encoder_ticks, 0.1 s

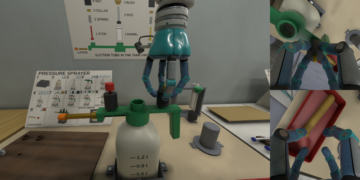R joints 61 100 -92 132 -76 37 -147, 287 -326 109, 2 46 -89, 100 -7 -1, 43, tips 0 -29 123, 28 0 123, 0 28 123, -28 0 123. L joints 132 14 -114 86 -39 56 68, 384 -58 248, 0 0 -100, 100 -4 0, 24, tips 0 18 123, 19 0 123, 0 -19 123, -19 0 123. Torso joints 432. Base. Head 2 17. Camera 171 3 320, 95 3 -30, 3 -100 0
2742,3187,1007,3551,1189,2473,379,43,0,-29,123,28,0,123,0,28,123,-28,0,123,3555,2210,748,3032,1602,2690,2827,24,0,18,123,19,0,123,0,-19,123,-19,0,123,432,0,0,2048,2068,2244

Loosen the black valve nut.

2741,3187,1006,3551,1189,2472,378,43,0,-29,123,28,0,123,0,28,123,-29,0,123,3598,2188,694,3028,1688,2660,3084,9,0,5,116,1,-1,114,2,1,113,0,-1,113,432,0,0,2048,2067,2244
